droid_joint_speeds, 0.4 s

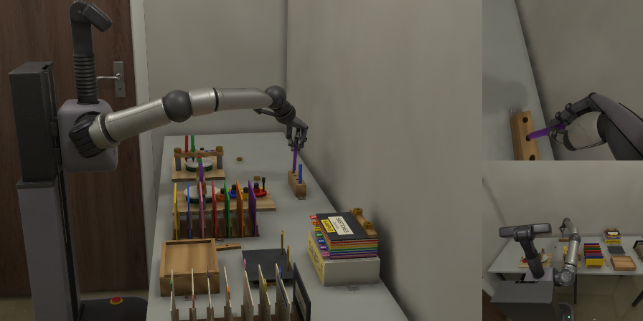R joints 115 17 50 43 140 51 162, 692 -100 135, 0 -1 -100, 86 51 -1, 2, tips 13 32 104, 20 44 105, 5 49 105, -8 34 50. Torso joints 600. Base. Camera 302 -1838 655, 12 95 -30, 99 -13 -1

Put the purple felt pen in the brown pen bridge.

[0.31, 0.23, 0.16, 0.77, 0.00, -0.01, -0.18, 1.00, 0.000, 0.000, 0.000, 0.000, 0.000, 0.000, 0.000, 0.000, 0.000, 0.000, 0.003, -0.004, 0.000, 0.000, 0.000, 0.000]
